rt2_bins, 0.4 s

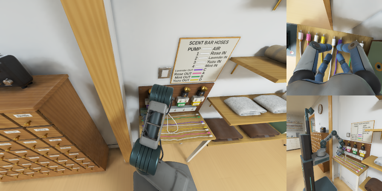R 496 62 45, -5 32 -95, 80 -56 -23, 27, tips 0 -23 158, 23 0 157, 0 23 157, -23 0 157. Base. Camera 23 154 811, 75 -8 -66, -11 -99 0

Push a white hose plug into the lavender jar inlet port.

0 123 132 121 118 126 116 212 128 128 128 128 128 128 128 128 128 128 128 128 128 128 128
